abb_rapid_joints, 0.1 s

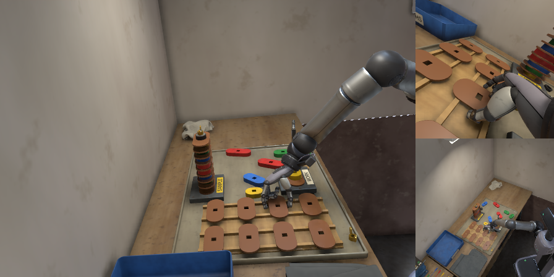R joints 118 1 -39 102 132 -38 -81, 532 -374 28, 29 29 -91, 71 -70 0, 38, tips 13 4 105, 13 74 105, 5 36 62, -8 34 55. Torso joints 735. Base. Camera 1226 199 622, -58 -72 -38, -74 66 -11
MoveAbsJ [118.1,0.6,-39.1,101.8,132.3,-37.7,-81.1], vmax, fine, tool0;
g_MoveTo 38.3;
Set_thumb [12.8,4.3,104.5];
Set_index [12.8,73.9,105.4];
Set_middle [5.3,36.5,62.2];
Set_ring [-8.2,33.6,55.2];
Set_torso [735.2];
Set_base [0.0,0.0,0.0];

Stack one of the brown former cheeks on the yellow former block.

MoveAbsJ [118.1,0.5,-39.2,102.0,132.3,-37.8,-81.3], vmax, fine, tool0;
g_MoveTo 37.0;
Set_thumb [12.8,6.2,104.5];
Set_index [12.8,72.0,105.4];
Set_middle [5.4,36.5,62.0];
Set_ring [-8.2,33.6,55.3];
Set_base [0.1,0.1,0.0];
